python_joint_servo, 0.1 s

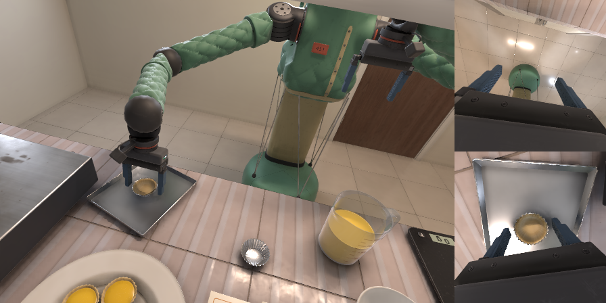R joints 62 51 -56 80 66 -88 22, 920 -487 29, 17 0 -98, 1 -100 1, 85. L joints 86 32 -65 116 96 -112 84, 640 43 304, 0 0 -100, 0 -100 0, 110. Torso joints 576. Camera 1336 -211 540, -78 -12 -62, -23 97 11
right.servo_j([1.076, 0.887, -0.977, 1.396, 1.156, -1.536, 0.385])
right.gripper.move(0.085)
left.servo_j([1.492, 0.557, -1.126, 2.024, 1.683, -1.961, 1.473])
left.gripper.move(0.110)
torso.move(0.576)

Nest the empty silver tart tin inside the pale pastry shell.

right.servo_j([1.118, 0.875, -0.983, 1.409, 1.167, -1.576, 0.407])
left.servo_j([1.491, 0.558, -1.126, 2.025, 1.682, -1.961, 1.473])
torso.move(0.577)
